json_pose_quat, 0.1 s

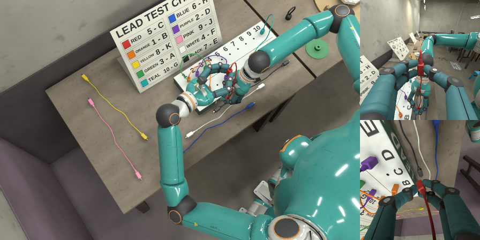R 459 -88 100, 18 35 -92, -88 48 1, 1, tips 0 -11 145, 12 12 148, -12 2 144. L 465 -47 371, -17 -98 -14, -99 17 0, 9, tips 0 15 145, 12 -11 146, -12 -11 146. Base. Camera 267 413 1351, 21 -24 -95, -77 -63 0
{"right": {"position": [0.459, -0.088, 0.100], "rotation": [0.168, -0.499, 0.843, 0.107], "gripper": 0.001, "thumb": [0.000, -0.011, 0.145], "index": [0.012, 0.012, 0.148], "middle": [-0.012, 0.002, 0.144]}, "left": {"position": [0.465, -0.047, 0.371], "rotation": [0.503, 0.485, -0.577, 0.423], "gripper": 0.009, "thumb": [0.000, 0.015, 0.145], "index": [0.012, -0.011, 0.146], "middle": [-0.012, -0.011, 0.146]}, "base": [0.000, 0.000, 0.000]}

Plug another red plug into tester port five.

{"right": {"position": [0.463, -0.092, 0.107], "gripper": 0.000, "thumb": [0.000, -0.002, 0.141], "index": [0.012, -0.003, 0.142], "middle": [-0.012, 0.001, 0.144]}, "left": {"position": [0.467, -0.047, 0.366], "rotation": [0.499, 0.490, -0.573, 0.427], "gripper": 0.000, "thumb": [0.000, 0.005, 0.142], "index": [0.012, -0.003, 0.143], "middle": [-0.012, -0.005, 0.144]}}
